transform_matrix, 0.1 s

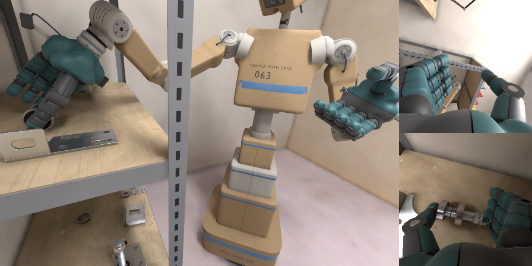R 740 -552 510, 52 -44 -73, -55 -83 10, 117, tips 0 -77 181, 43 67 184, 14 66 184, -14 66 184, -43 67 184. L 539 140 582, 77 -61 19, 6 36 93, 77, tips 0 53 180, 43 -50 183, 14 -50 183, -14 -50 183, -43 -50 183. Camera 1021 -76 648, -88 -25 -40, -30 95 7
right matrix: 0.650 -0.553 0.522 0.740 -0.351 -0.827 -0.439 -0.552 0.674 0.103 -0.731 0.510; gripper: 0.117; thumb: 0.000 -0.077 0.181; index: 0.043 0.067 0.184; middle: 0.014 0.066 0.184; ring: -0.014 0.066 0.184; little: -0.043 0.067 0.184
left matrix: 0.633 0.056 0.772 0.539 0.707 0.363 -0.607 0.140 -0.314 0.930 0.190 0.582; gripper: 0.077; thumb: 0.000 0.053 0.180; index: 0.043 -0.050 0.183; middle: 0.014 -0.050 0.183; ring: -0.014 -0.050 0.183; little: -0.043 -0.050 0.183

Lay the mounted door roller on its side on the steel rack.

right matrix: 0.663 -0.550 0.508 0.741 -0.344 -0.826 -0.447 -0.551 0.665 0.122 -0.737 0.505; gripper: 0.103; thumb: 0.000 -0.055 0.183; index: 0.043 0.057 0.184; middle: 0.014 0.057 0.184; ring: -0.014 0.056 0.184; little: -0.043 0.056 0.184
left matrix: 0.633 0.056 0.772 0.539 0.707 0.365 -0.606 0.140 -0.315 0.929 0.192 0.583; gripper: 0.078; thumb: 0.000 0.054 0.180
